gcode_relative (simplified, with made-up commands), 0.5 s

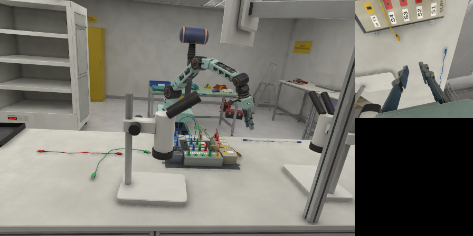R 541 426 189, -3 36 -93, -100 -8 0, 36. Base. Camera 1757 -149 606, -95 11 -31, 9 99 8

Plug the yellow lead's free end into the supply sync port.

M100 (base) -0.6 -67.1 0.2
